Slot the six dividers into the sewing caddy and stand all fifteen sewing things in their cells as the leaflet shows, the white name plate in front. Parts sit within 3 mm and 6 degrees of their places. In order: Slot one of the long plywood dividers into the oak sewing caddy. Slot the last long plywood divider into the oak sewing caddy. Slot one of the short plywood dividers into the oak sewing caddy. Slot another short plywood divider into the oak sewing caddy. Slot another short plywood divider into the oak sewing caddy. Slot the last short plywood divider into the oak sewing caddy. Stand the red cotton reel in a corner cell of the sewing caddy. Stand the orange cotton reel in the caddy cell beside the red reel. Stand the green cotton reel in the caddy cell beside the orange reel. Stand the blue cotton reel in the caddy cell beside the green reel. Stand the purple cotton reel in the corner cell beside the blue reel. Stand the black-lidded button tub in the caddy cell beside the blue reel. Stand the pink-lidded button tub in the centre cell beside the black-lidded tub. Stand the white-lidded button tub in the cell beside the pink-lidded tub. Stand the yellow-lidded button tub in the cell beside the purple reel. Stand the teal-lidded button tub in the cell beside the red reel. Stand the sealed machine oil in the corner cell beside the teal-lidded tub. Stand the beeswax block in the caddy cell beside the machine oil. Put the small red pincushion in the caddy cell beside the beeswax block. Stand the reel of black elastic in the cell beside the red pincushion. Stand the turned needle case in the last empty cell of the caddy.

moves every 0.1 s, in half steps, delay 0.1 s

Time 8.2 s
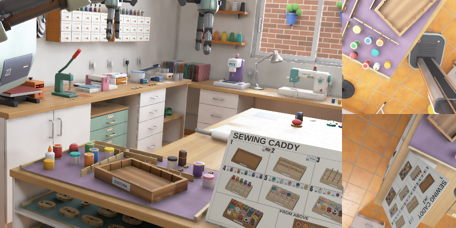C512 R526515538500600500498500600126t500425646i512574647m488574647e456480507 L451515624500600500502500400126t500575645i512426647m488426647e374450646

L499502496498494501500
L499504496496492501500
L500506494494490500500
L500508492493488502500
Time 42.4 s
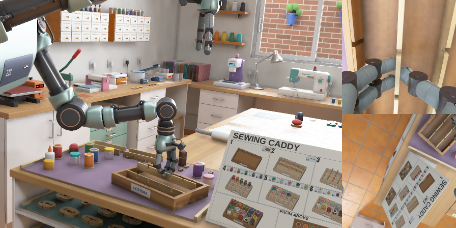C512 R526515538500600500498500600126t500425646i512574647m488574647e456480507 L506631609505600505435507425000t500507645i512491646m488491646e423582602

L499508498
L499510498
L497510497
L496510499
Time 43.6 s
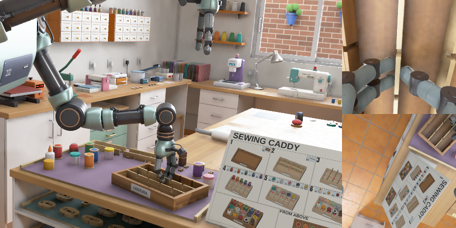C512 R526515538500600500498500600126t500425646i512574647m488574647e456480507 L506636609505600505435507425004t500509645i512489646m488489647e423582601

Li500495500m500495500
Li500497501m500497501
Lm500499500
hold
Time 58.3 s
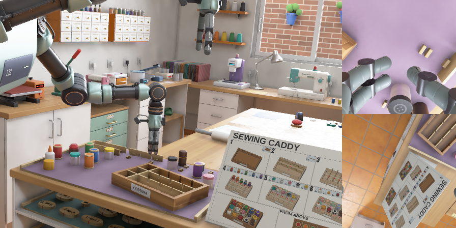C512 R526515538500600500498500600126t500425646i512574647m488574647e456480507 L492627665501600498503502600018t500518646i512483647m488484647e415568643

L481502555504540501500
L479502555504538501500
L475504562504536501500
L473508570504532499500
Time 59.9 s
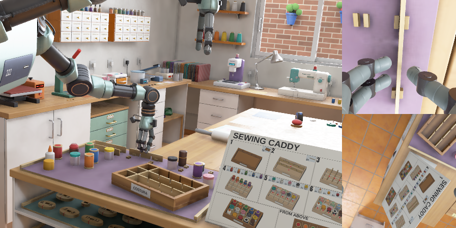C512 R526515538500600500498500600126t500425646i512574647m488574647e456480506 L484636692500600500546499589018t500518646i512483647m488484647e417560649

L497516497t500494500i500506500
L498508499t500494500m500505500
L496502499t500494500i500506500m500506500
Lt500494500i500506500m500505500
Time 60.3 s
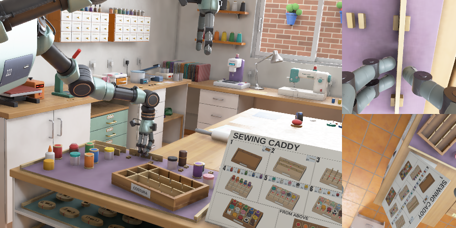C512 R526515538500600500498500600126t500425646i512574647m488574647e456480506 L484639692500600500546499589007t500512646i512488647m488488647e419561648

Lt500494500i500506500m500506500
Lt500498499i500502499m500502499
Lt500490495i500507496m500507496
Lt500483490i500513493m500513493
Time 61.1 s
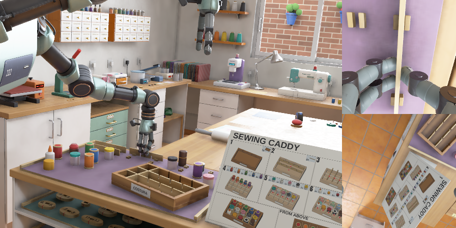C512 R526515538500600500498500600126t500425646i512574647m488574647e456480506 L484638691500600500545499589000t500508645i512492646m488492646e418561648

L497450497
L500440494
L503440482
L514442462500496500500
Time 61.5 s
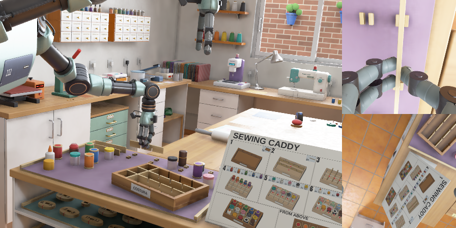C512 R526515538500600500498500600126t500425646i512574647m488574647e456480506 L484629691501600501545499589000t500508645i512492646m488492646e415560651

L522452442500490500500
L530466425498478499500
L532478417498468501500
L531488423496464501500
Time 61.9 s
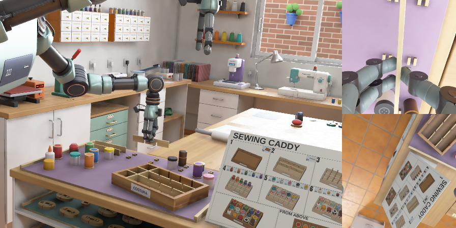C512 R526515538500600500498500600126t500425646i512574647m488574647e456480506 L490620677500600500533500595000t500508645i512492646m488492646e415562649

L527494430496462501500
L522496433498462501500
L516498432498462501500
L514496431498462499500
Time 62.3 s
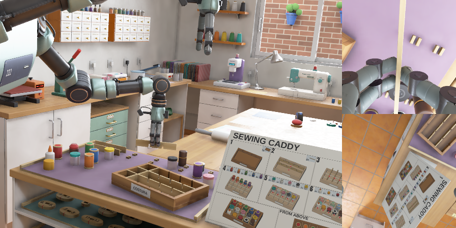C512 R526515538500600500498500600126t500425646i512574647m488574647e456480507 L496620663500600498506502600000t500508645i512492646m488492646e419566642

L510496430496462499500
L508498430496462501500
L504498431497462503500
L504498431497462503500
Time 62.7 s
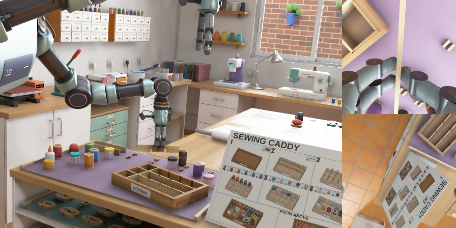C512 R526515538500600500498500600126t500425646i512574647m488574647e456480507 L498620651500600496482504598000t500508645i512492646m488492646e419570638

L502498430498462501500
L500498430498462501500
L498496429498464501500
L498496429497464503500
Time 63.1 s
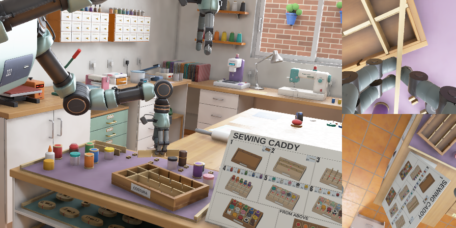C512 R526515538500600500498500600126t500425646i512574647m488574647e456480507 L499620637500600495457505590000t500508645i512492646m488492646e420574630

L497498427497462503500
L495498426497462503500
L493498424497464503500
L492498419498470501500
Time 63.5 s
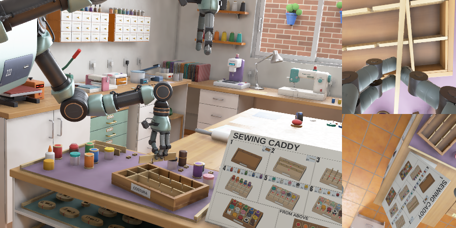C512 R526515538500600500498500600126t500425646i512574647m488574647e456480507 L498619622499600493434505575000t500508645i512492646m488492646e421578622

L491498425498478501500
L492510444499488502500
L495522465500494500500
L496528484
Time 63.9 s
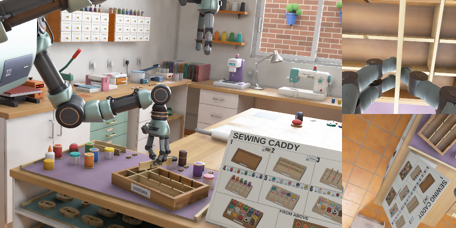C512 R526515538500600500498500600126t500425646i512574647m488574647e456480507 L497622608500600492424505565000t500508645i512492646m488492646e420582610

L497524495
L498514499
hold
hold
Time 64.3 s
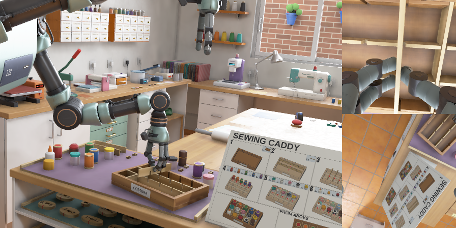C512 R526515538500600500498500600126t500425646i512574647m488574647e456480507 L497626608500600492424505565000t500508645i512492646m488492646e419583609

hold
L498500499
L498504501498500499500
L496508501496500501500
L496508501496498501500
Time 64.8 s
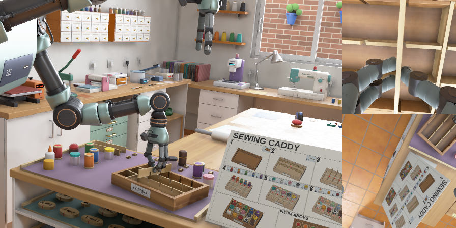C512 R526515538500600500498500600126t500425646i512574647m488574647e456480507 L497626608500600491424506565000t500508645i512492646m488492646e418583609

L496504501
L493502502498498499500
hold
L496502501501498498500
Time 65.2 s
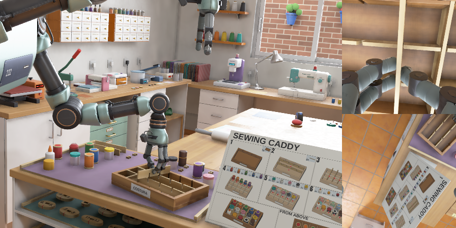C512 R526515538500600500498500600126t500425646i512574647m488574647e456480507 L496628609500599488423507564000t500508645i512492646m488492646e417583611

L499504502505500497500
L499504502505502495500
L500502500505502495500
L500500500
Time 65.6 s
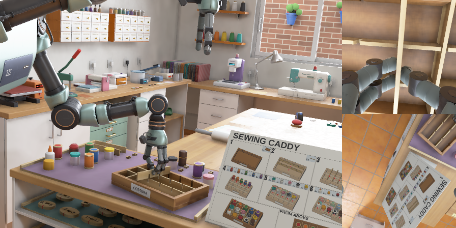C512 R526515538500600500498500600126t500425646i512574647m488574647e456480507 L496629609502600491424507565000t500508645i512492646m488491646e416584610

L502500499503500497500
L502500499
L502500499502498499500
L502500499502498499500
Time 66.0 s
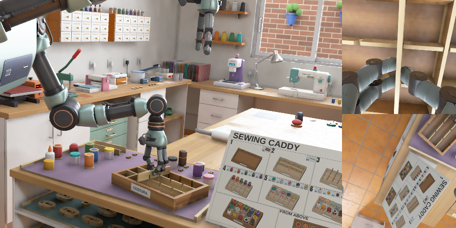C512 R526515538500600500498500600126t500425646i512574647m488574647e456480507 L496629609503600492424507565000t500508645i512492646m488492646e416584609

L503500497502498499500
hold
L498504499501502498500
L494504500
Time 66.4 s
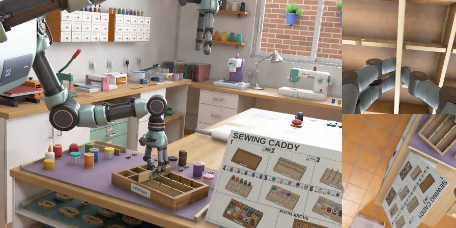C512 R526515538500600500498500600126t500425646i512574647m488574647e456480507 L497630608504600494424507564000t500508645i512492646m488492646e416584608

L494502500500502500500
L496500499
hold
hold
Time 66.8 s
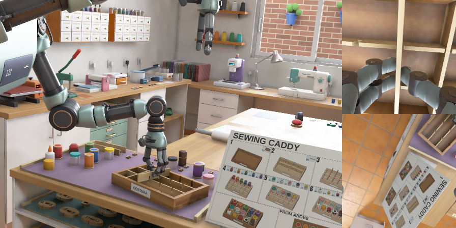C512 R526515538500600500498500600126t500425646i512574647m488574647e456480507 L496630608504600493424507565000t500508645i512492646m488492646e415584609

hold
L499504498
L499510498
L496512499
L496512499
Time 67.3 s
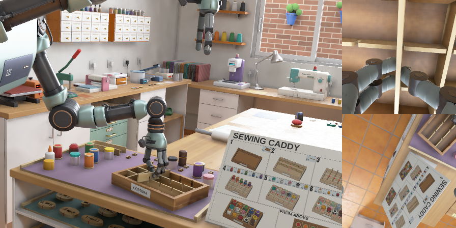C512 R526515538500600500498500600126t500425646i512574647m488574647e456480507 L497632608504600493424507565000t500508645i512492646m488492646e415584608

L496516499
L496518499
L498498499
hold
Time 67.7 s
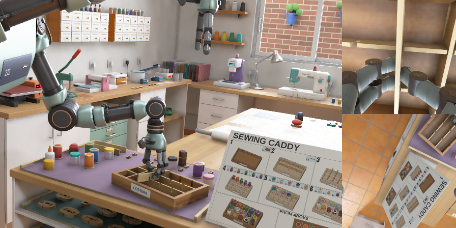C512 R525515538500600500498500600126t500425646i512574647m488574647e456480507 L496632608504600493424508565000t500507645i512491646m488491646e415584608

hold
hold
hold
hold
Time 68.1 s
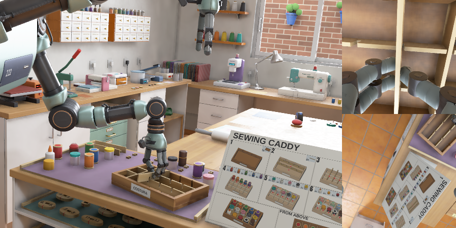C512 R526515538500600500498500600126t500425646i512574647m488574647e456480507 L496632608504600493424507565000t500507645i512491646m488491646e415585608

L499498498
L499494498
L497488497
L497484497
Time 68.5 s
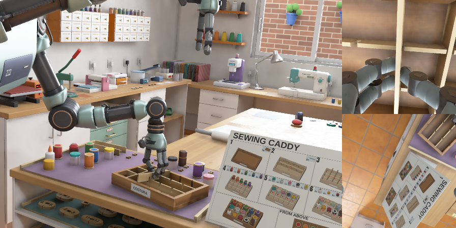C512 R526515538500600500498500600126t500425646i512574647m488574647e456480507 L496632608504600493424507565000t500507645i512491646m488491646e415584608

L496484499
L498484499
L499484498
L499486498
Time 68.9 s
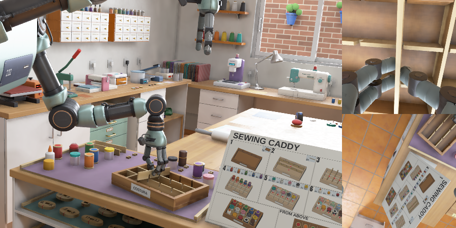C512 R526515538500600500498500600126t500425646i512574647m488574647e456480507 L496629608504600493424507565000t500507645i512491646m488491646e415584609

L499486498
L498486499
L498484499
L498488499
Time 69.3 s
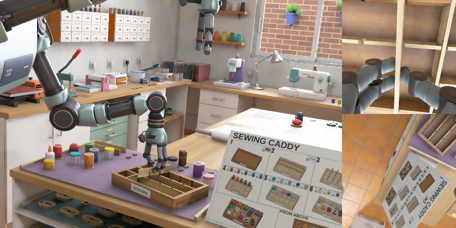C512 R526515538500600500498500600126t500425646i512574647m488574647e456480507 L496626608504600493424507565000t500507645i512491646m488491646e416584609

hold
hold
L497498497
L494500498503502497500
L490504497506502493500
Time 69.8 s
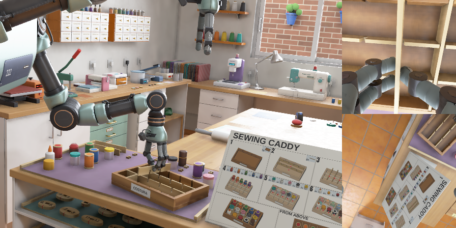C512 R526515538500600500498500600126t500425646i512574647m488574647e456480507 L496625608504600494424507565000t500507645i512491646m488491646e415584609

L492508498505502495500
L496508499
L498510499
L501508498
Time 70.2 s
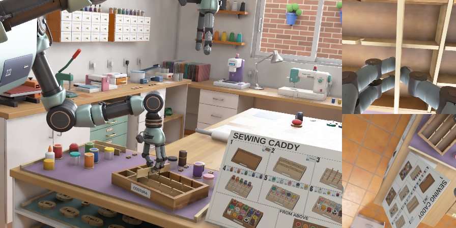C512 R526515538500600500498500600126t500425646i512574647m488574647e456480507 L495627608507600496425507566000t500507645i512491646m488491646e413585608

L502504494500502500500
L503500495500504500500
L503500495
L503502497503500497500
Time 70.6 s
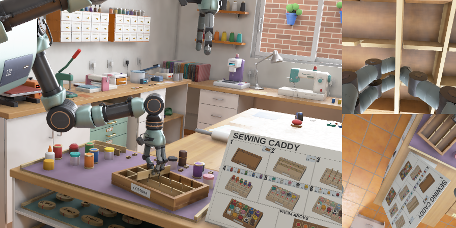C512 R526515538500600500498500600126t500425646i512574647m488574647e456480507 L496628608506600496426507567000t500507645i512491646m488491646e414585607

L500504500503496495500
L498504499503498495500
L498502501505500497500
L498500501505500497500
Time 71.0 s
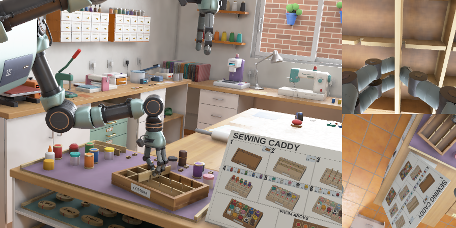C512 R526515538500600500498500600126t500425646i512574647m488574647e456480507 L497629608509600498425508566000t500507645i512491647m488491646e413586607

L496500501503502497500
L495500503
L495500503
L493500502502502499500
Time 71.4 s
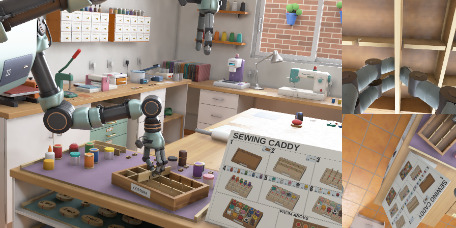C512 R526515538500600500498500600126t500425646i512574647m488574647e456480507 L496630608510599500426508567000t500507645i512491646m488491646e411586606

L495500503
L496502499502498501500
L497504495500496500500
L497504495
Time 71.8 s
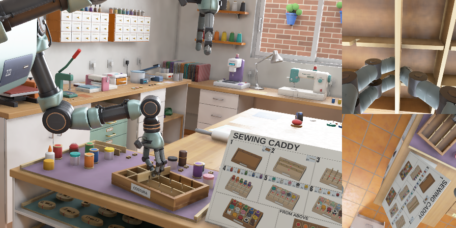C512 R526515538500600500498500600126t500425646i512574647m488574647e456480507 L496630609511599501427508567000t500507645i512491646m488491646e411586606

hold
L499498498
hold
Li500518491m500516493
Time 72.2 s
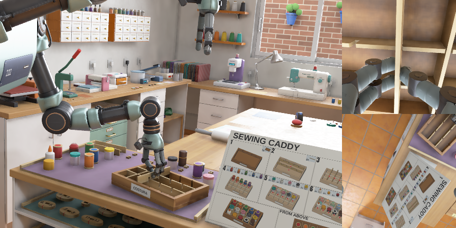C512 R526515538500600500498500600126t500425646i512574647m488574647e456480507 L496631608511599501426508567000t500507645i512491647m488491646e411587605

L499502498
L499506498
L497510497
L496510499
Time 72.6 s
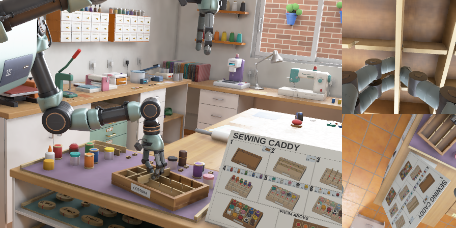C512 R526515538500600500498500600126t500425646i512574647m488574647e456480507 L496633608511599501426508567000t500507645i512491646m488491646e410587605

L498510499
L497510497
L499510498
L499508498t500486493i500514494m500513495
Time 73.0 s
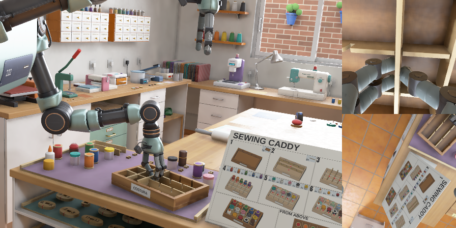C512 R526515538500600500498500600126t500425646i512574647m488574647e456480507 L496635608511599501426508567000t500507645i512491646m488491646e410587605

L499504498t500495498i500505498m500504498
Lt500501500i500499500m500499500
Lt500502500i500498500m500498500
Lt500503500i500497500m500497500
Lt500504500i500496500m500496500
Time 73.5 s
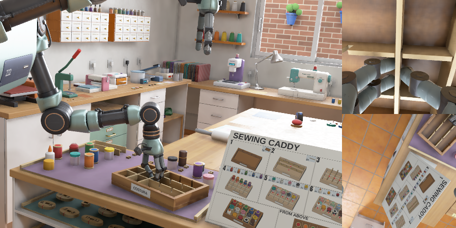C512 R526515538500600500498500600126t500425646i512574647m488574647e456480507 L496636608511599501426508567003t500509645i512489647m488489647e410587605

Lt500508500i500494500m500494500
Lt500506500i500496500m500496500
hold
Lm500499500
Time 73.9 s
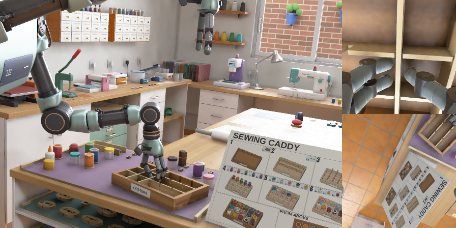C512 R526515538500600500498500600126t500425646i512574647m488574647e456480507 L496636608511599501426508567015t500516645i512484647m488484647e410587605

Lt500501500
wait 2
R493494496e502498499 L496494499
R493480496e502486499 L496480499e505480497
R493464496e502472499 L498464499e505464497
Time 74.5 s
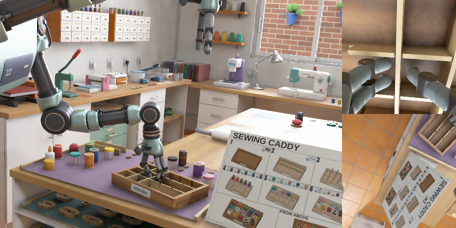C512 R526514538500600500498500600126t500425646i512574647m488574647e456480507 L496635608511599501426508567017t500518645i512484647m488484647e410587605

R495456497e504466499 L499452498e507456498
R493458496e502460499 L499456498e505454497
R493470496e500468500 L499468498e505466497
R495486497e500486500 L498484499e505482497
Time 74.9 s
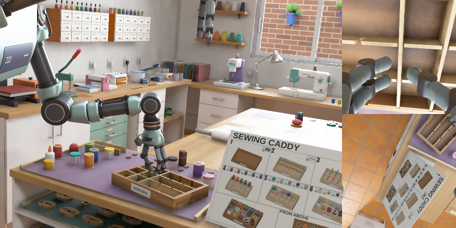C512 R526505538500600500498500600126t500425646i512574647m488574647e456470507 L496626608511599501426508567017t500518645i512484647m488484647e410577605

Re502502499
hold
hold
hold
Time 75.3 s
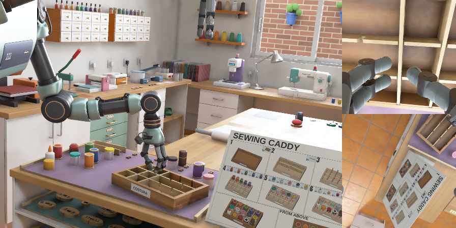C512 R526505538500600500498500600126t500425646i512574647m488574647e456470507 L496626608511599501426508567017t500518645i512484647m488484647e410577605

L491496512
L486498531502502501500
L477498556502506501500
L470498573499512502500
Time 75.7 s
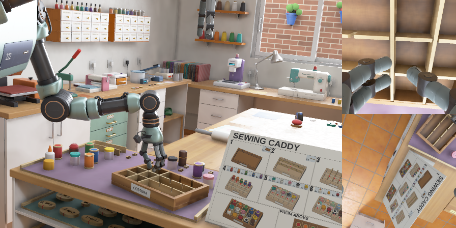C512 R526505538500600500498500600126t500425646i512574647m488574647e456470507 L494626612511599501426507567017t500518645i512484647m488484647e409577608

L465496584501522502500
L463496585501530502500
L462498581501534504500
L463496577501536504500
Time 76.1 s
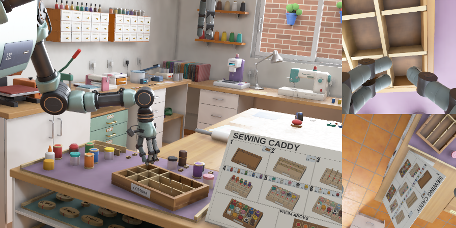C512 R526505538500600500498500600126t500425646i512574647m488574647e456470507 L487626629509600500439506579017t500518645i512484647m488484647e403574623

L463496577501538504500
L464496575501538502500
L461498579501538502500
L457496576499538504500
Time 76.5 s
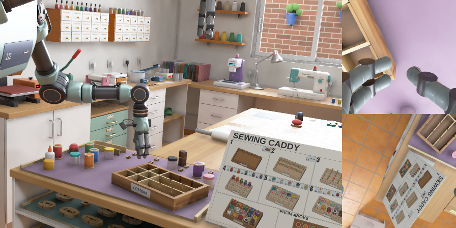C512 R526505538500600500498500600126t500425646i512574647m488574647e456470507 L479626647506600498465504594017t500518645i512484647m488484647e396565642

L455496577499538504500
L456496573499536502500
L454498573499536502500
L452496570499538502500
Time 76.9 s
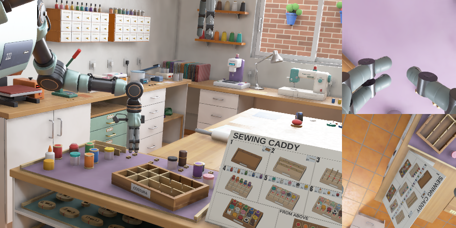C512 R526505538500600500498500600126t500425646i512574647m488574647e456470507 L471626661503600497487504599017t500518645i512484647m488484647e392557651

L448496571499538502500
L447496569499538502500
L443496566499538504500
L439496565497538503500
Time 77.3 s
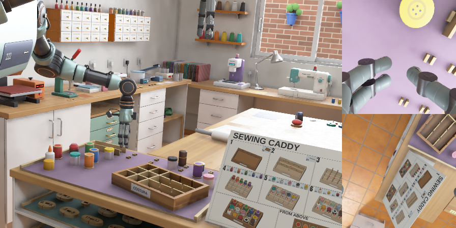C512 R526505538500600500498500600126t500425646i512574647m488574647e456470506 L461626676501600495514505599017t500518645i512484647m488484647e386547660

L435498566498538501500
L430502568498536501500
L425506573498528501500
L427512572500520500500
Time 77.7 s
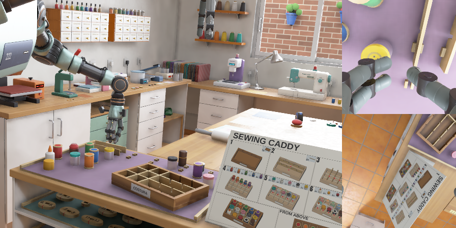C512 R526505538500600500498500600126t500425646i512574647m488574647e456470506 L448626690497600493539507592017t500518645i512484647m488484647e382536666

L442520557500510500500
L459524539500504500500
L476522519
L488516505
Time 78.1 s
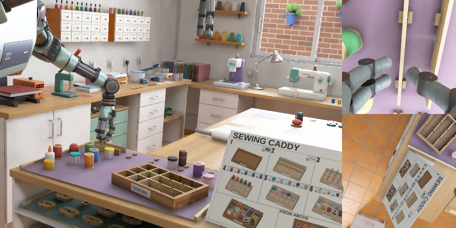C512 R526505538500600500498500600126t500425646i512574647m488574647e456470506 L437632701497600493545508589017t500518645i512484647m488484647e381534667

hold
L497500497
hold
hold
L499508498
